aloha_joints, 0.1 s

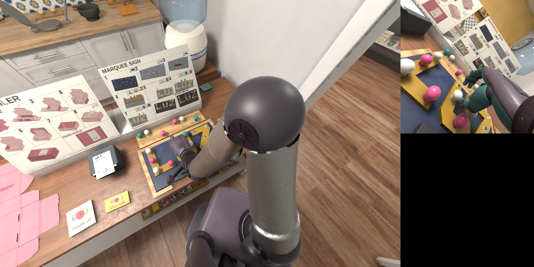R joints -62 32 13 135 22 -50 -26, 230 419 77, 33 28 -90, 35 85 39, 33, tips 15 22 124, 24 71 125, 6 71 125, -10 42 62, -22 40 55. Torso joints 688. Base. Camera 2 186 718, 46 22 -86, 44 -90 0
[-1.074, 0.560, 0.229, 2.350, 0.388, -0.875, -0.447, 0.35, 0.015, 0.022, 0.124, 0.024, 0.071, 0.125, 0.006, 0.071, 0.125, -0.010, 0.042, 0.062, -0.022, 0.040, 0.055, 0.688, 0.000, 0.000, 0.000]

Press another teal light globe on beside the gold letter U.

[-1.077, 0.479, 0.160, 2.227, 0.707, -0.676, -0.559, 0.34, 0.015, 0.023, 0.124, 0.024, 0.071, 0.125, 0.006, 0.070, 0.125, -0.010, 0.041, 0.064, -0.021, 0.039, 0.057, 0.688, 0.000, 0.000, 0.000]
